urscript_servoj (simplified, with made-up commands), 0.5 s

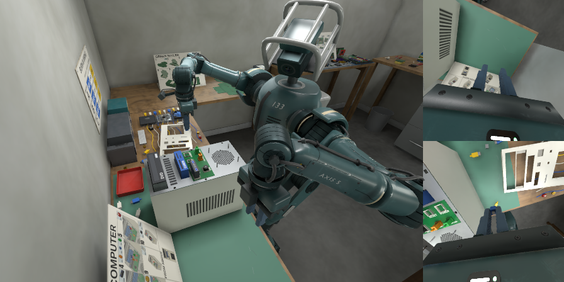R joints 110 29 -90 97 -71 98 75, 435 -95 288, -1 -1 -100, -11 -99 1, 12. L joints 126 71 -101 99 106 -111 39, 400 389 326, 0 0 -100, -14 99 0, 27. Torso joints 340. Base. Camera 607 616 759, -30 -74 -60, -93 36 2
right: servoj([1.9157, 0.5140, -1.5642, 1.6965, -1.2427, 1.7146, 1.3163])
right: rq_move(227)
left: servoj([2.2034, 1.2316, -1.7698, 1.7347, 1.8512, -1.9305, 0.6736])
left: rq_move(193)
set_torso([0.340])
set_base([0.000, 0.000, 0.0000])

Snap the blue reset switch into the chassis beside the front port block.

right: servoj([1.9392, 0.1171, -1.5320, 1.2906, -1.2341, 1.7473, 1.2340])
right: rq_move(240)
set_base([0.000, 0.000, 0.0001])
